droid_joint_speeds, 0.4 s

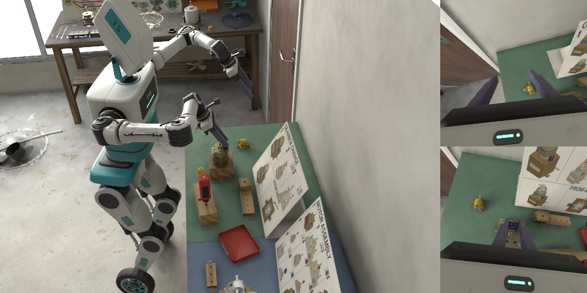R joints 100 11 -101 112 -115 77 92, 449 44 175, 48 12 -87, 25 -97 0, 27. L joints 102 66 -87 117 -108 84 60, 524 317 279, 53 8 -85, 16 -99 0, 90. Torso joints 348. Base. Camera 777 -1526 1456, -17 76 -63, 98 18 -4

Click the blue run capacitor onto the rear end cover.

[-0.06, -0.01, -0.05, -0.02, -0.08, -0.03, 0.02, 1.00, 0.00, -0.01, 0.00, -0.01, 0.00, -0.01, -0.01, 0.30, 0.000, 0.000, 0.000, 0.000]
